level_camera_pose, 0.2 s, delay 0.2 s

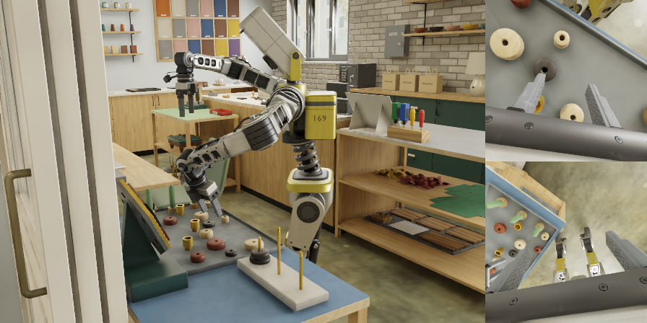R -230 235 1892, 0 100 0, 19 0 98, 110. L -118 521 1503, 29 91 31, 74 0 -68, 60. Base. Camera 1417, -1 23 97, 100 3 0
R443559723500600500519500598110 L470630626529591531574500432060 B500500500

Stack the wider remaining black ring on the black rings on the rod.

L467635636528591532575500434060
